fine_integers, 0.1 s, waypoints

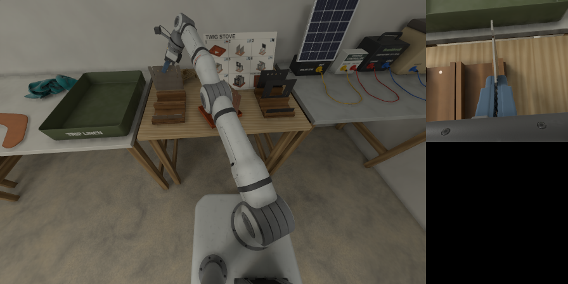R 736 400 175, -4 60 -80, 100 8 0, 2. Base. Camera -3 150 564, 58 0 -81, 0 -100 0
73586,40011,17486,-17723,-19177,-5930,189,0,0,0

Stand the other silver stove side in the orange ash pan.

73450,39803,17789,-17755,-19171,-6024,0,43,0,0
